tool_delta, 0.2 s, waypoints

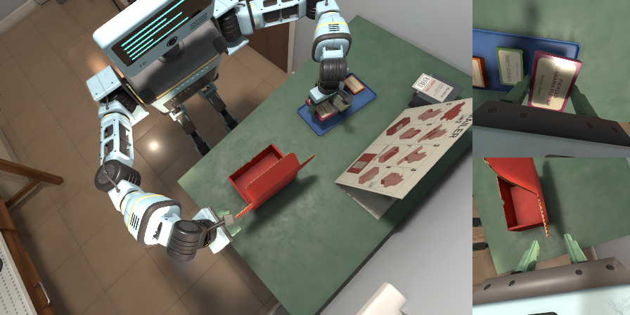R -143 757 62, 35 90 26, 59 1 -81, 50. L 191 882 507, 0 100 0, -89 -1 -46, 75. Base. Camera 966, -16 93 33, 99 16 0

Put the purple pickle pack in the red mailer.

R499500500500500500500 L523542469500500532495
